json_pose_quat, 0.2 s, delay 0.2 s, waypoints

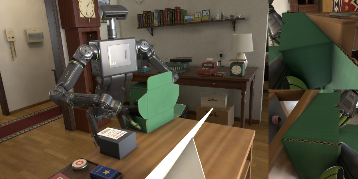R 514 -142 27, 73 16 -67, -18 98 4, 4, tips 15 33 123, 21 51 122, 5 52 124, -12 53 120, -28 55 109. L 469 64 24, 78 7 -62, -10 99 -2, 0, tips 15 -38 123, 21 -50 125, 5 -50 124, -13 -48 121, -28 -48 109. Base. Camera 1386 -717 490, -82 52 -25, 55 83 -7
{"right": {"position": [0.514, -0.142, 0.027], "rotation": [0.405, -0.073, 0.910, 0.056], "gripper": 0.004, "thumb": [0.015, 0.033, 0.123], "index": [0.021, 0.051, 0.122], "middle": [0.005, 0.052, 0.124], "ring": [-0.012, 0.053, 0.120], "little": [-0.028, 0.055, 0.109]}, "left": {"position": [0.469, 0.064, 0.024], "rotation": [0.438, -0.048, 0.898, 0.015], "gripper": 0.000, "thumb": [0.015, -0.038, 0.123], "index": [0.021, -0.050, 0.125], "middle": [0.005, -0.050, 0.124], "ring": [-0.013, -0.048, 0.121], "little": [-0.028, -0.048, 0.109]}, "base": [0.000, 0.000, 0.000]}

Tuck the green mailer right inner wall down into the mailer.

{"right": {"position": [0.511, -0.137, 0.010], "rotation": [0.412, -0.082, 0.905, 0.072], "gripper": 0.000, "thumb": [0.019, 0.065, 0.108], "index": [0.020, 0.042, 0.118], "middle": [0.005, 0.047, 0.120], "ring": [-0.012, 0.052, 0.120], "little": [-0.028, 0.056, 0.109]}, "left": {"position": [0.467, 0.066, 0.016], "rotation": [0.439, -0.044, 0.897, 0.013], "thumb": [0.020, -0.067, 0.109], "index": [0.018, -0.029, 0.114], "middle": [0.005, -0.045, 0.121], "ring": [-0.011, -0.045, 0.119], "little": [-0.028, -0.047, 0.108]}, "base": [0.000, 0.000, 0.001]}
